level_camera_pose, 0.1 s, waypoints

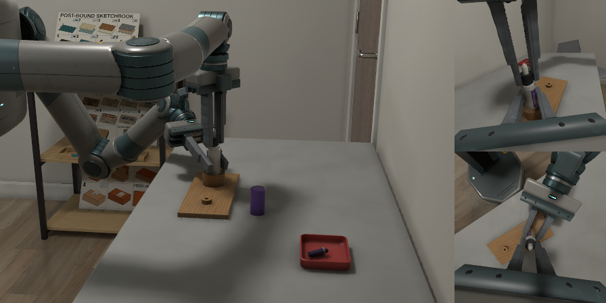R -31 408 1370, 0 100 -1, 72 0 69, 24. L -25 468 1359, 46 34 -82, -87 0 -49, 30. Base. Camera 1312, 0 31 95, 100 0 0
R492602592500600499572500569024 L494617590546534418413500451030 B500500500

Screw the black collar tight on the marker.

R492602592500600500599500517000 L494618590546534418413500451000
